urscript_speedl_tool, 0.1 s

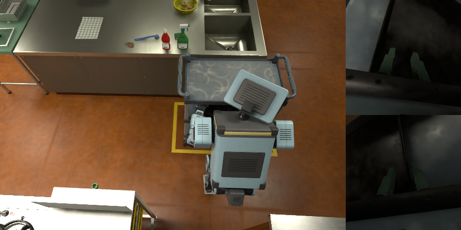R 541 1843 1240, -13 67 73, 98 22 -3, 34. L 215 1834 1189, 16 67 73, 98 -21 -2, 34. Base. Camera 2444, -3 87 50, 100 3 0

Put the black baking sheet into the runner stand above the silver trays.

speedl(in_tool([-0.022, -0.002, 0.022, -0.01, -0.08, 0.02]), a=5) # right
rq_move(175) # right
speedl(in_tool([0.000, 0.000, 0.000, 0.00, 0.00, 0.00]), a=5) # left
rq_move(177) # left
set_base([0.000, 0.000, 0.00])
